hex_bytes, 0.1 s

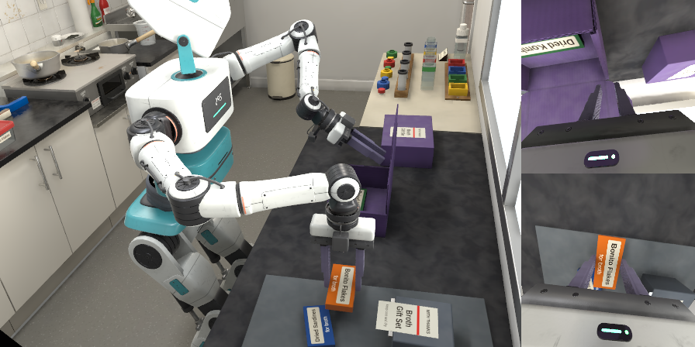R 121 768 806, 0 100 -1, 97 -1 -26, 57. L 299 718 1275, 79 57 -24, 29 0 96, 30. Base. Camera 832, -4 51 86, 100 8 0

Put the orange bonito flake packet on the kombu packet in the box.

95B7E17907FD7FF80C92A800800800800800800C39800800800
